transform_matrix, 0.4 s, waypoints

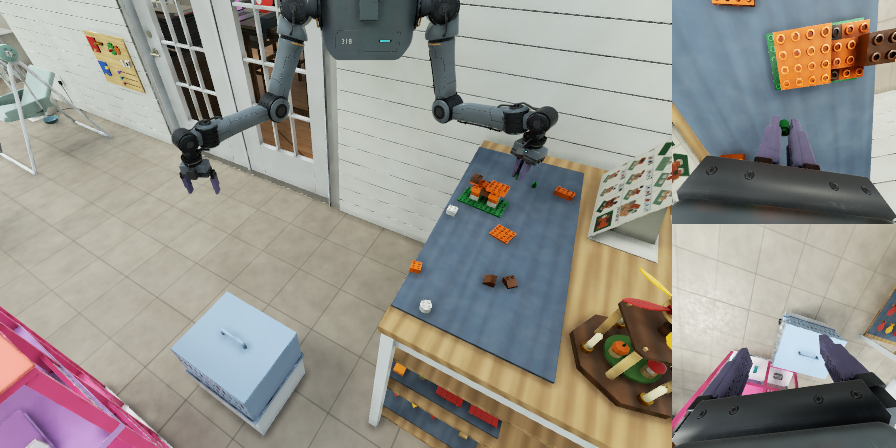R 415 -602 916, 0 0 -100, 0 100 0, 94. L 373 546 978, -1 1 -100, -81 -59 0, 14. Base. Camera 1385 -20 1698, -71 -6 -70, -6 100 -2
right matrix: -1.000 0.000 -0.001 0.415 0.000 1.000 -0.001 -0.602 0.001 -0.001 -1.000 0.916; gripper: 0.094
left matrix: 0.590 -0.807 -0.010 0.373 -0.807 -0.590 0.005 0.546 -0.010 0.005 -1.000 0.978; gripper: 0.014
base: 0.000 0.000 0.000

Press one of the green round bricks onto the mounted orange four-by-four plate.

right matrix: -1.000 0.000 0.000 0.415 0.000 1.000 0.000 -0.602 0.000 0.000 -1.000 0.916
left matrix: 0.768 -0.641 -0.003 0.435 -0.641 -0.768 0.003 0.493 -0.004 -0.001 -1.000 0.987; gripper: 0.000
